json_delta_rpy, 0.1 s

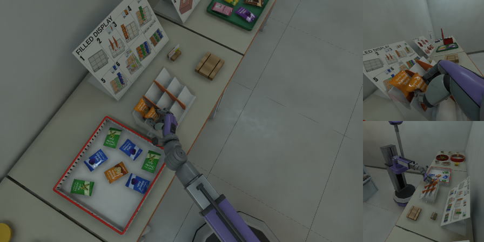R 817 -34 112, 82 26 -51, 38 -91 14, 23, tips 18 28 123, 21 66 123, 4 66 123, -9 32 78, -18 32 71. Base. Camera 446 114 1097, 27 -21 -94, -60 -80 1

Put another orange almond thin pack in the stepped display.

{"arm": {"position": {"x": -1.5, "y": -0.8, "z": -6.2}, "grip": 0.22}}
